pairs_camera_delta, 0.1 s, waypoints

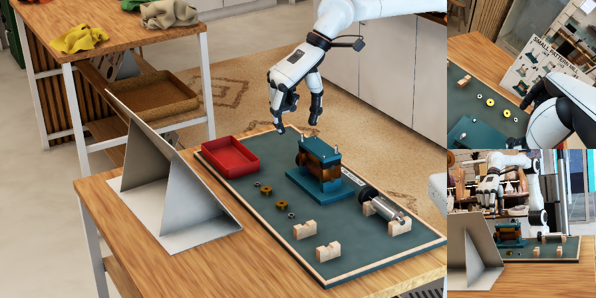R 178 -64 1833, 7 89 45, -90 25 -35, 44, tips 21 20 176, 21 108 178, 9 62 105, -14 57 93, -30 56 85. Camera 994, -8 -88 -46

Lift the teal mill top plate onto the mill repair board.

position x=+43 y=+7 z=-5 rotation rx=+0.6 ry=+0.5 rz=-0.4 grip=-4 thumb thumb_x=+0 thumb_y=+1 thumb_z=+0 index index_x=+0 index_y=-3 index_z=+0 middle middle_x=-1 middle_y=+0 middle_z=-1 ring ring_x=+0 ring_y=+0 ring_z=+0 little little_x=+0 little_y=+0 little_z=-1
